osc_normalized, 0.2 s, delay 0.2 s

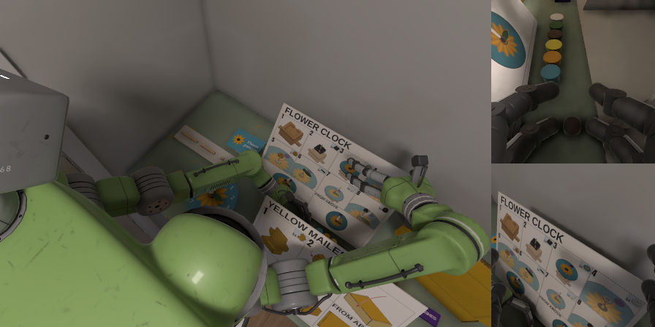R 460 -418 360, 74 35 -57, 43 -90 0, 126, tips 18 -74 147, 18 74 147, -18 74 147, -18 -74 147. L 378 -292 28, -29 -80 -53, -94 33 1, 25, tips 18 21 147, 18 -20 146, -18 -20 146, -18 20 146. Base. Camera 39 -274 991, 43 21 -88, 40 -92 -2

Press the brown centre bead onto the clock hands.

[0.000, 0.000, 0.000, 0.000, 0.000, 0.000, -1.00, 0.000, 0.000, 0.000, 0.000, 0.000, 0.000, 0.000, 0.000, 0.000, 0.000, 0.000, 0.000, 0.000, -0.003, 0.000, 0.000, 0.001, 0.007, 0.75, 0.000, -0.016, 0.000, 0.000, 0.014, 0.000, 0.000, 0.013, 0.000, 0.000, -0.017, 0.000, 0.000, 0.000, 0.000]
